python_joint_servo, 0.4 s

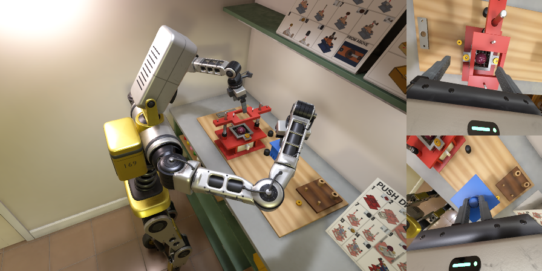R joints 91 47 -62 87 95 -101 -17, 506 -223 318, 15 27 -95, 86 -50 -1, 21. L joints 101 37 -89 93 87 -88 51, 525 151 259, 27 -2 -96, -9 -100 0, 104. Torso joints 476. Base. Camera -76 -742 987, 30 68 -66, 91 -41 0
right.servo_j([1.583, 0.816, -1.087, 1.520, 1.663, -1.766, -0.302])
right.gripper.move(0.021)
left.servo_j([1.769, 0.642, -1.550, 1.616, 1.526, -1.530, 0.886])
left.gripper.move(0.104)
torso.move(0.476)
base.move(0.000, 0.000, 0.000)

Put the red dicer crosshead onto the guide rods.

right.servo_j([1.640, 0.553, -1.156, 1.472, 1.627, -1.710, -0.094])
right.gripper.move(0.011)
left.servo_j([1.677, 1.077, -1.513, 1.817, 1.516, -1.218, 0.299])
